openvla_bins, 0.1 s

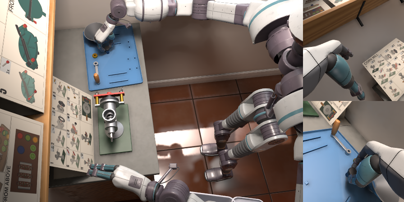R -256 -306 1610, -1 44 90, -84 49 -24, 12, tips 21 34 153, 24 79 155, 9 54 81. L -146 265 994, -62 19 76, 74 47 49, 119, tips 21 14 152, 30 -130 154, 6 -130 154. Base. Camera 2225, 0 -44 -90

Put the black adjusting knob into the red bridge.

128 126 121 126 132 128 0 128 128 128 128 128 128 128 129 127 128 128 128 128 128 128 255 128 128 128 128 128 128 128 128 128 128 128 128
